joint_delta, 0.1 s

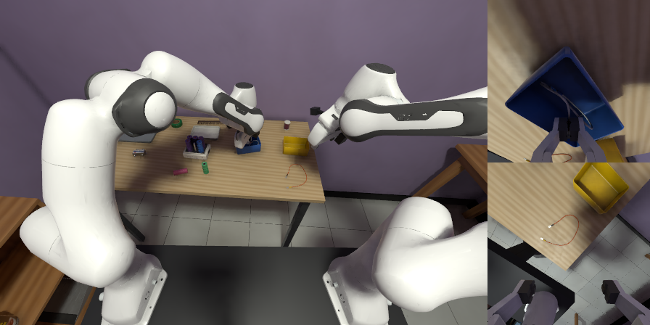R joints 50 -36 -43 156 -21 46 -189, 446 -284 219, 11 17 -98, 57 -82 -8, 80. L joints 22 36 12 100 -5 42 99, 622 -13 59, 0 -7 -100, 90 -44 3, 3. Camera -86 1 711, 65 1 -76, 1 -100 0

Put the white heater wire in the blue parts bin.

R500499499500500500499500 L508549493449502518507497
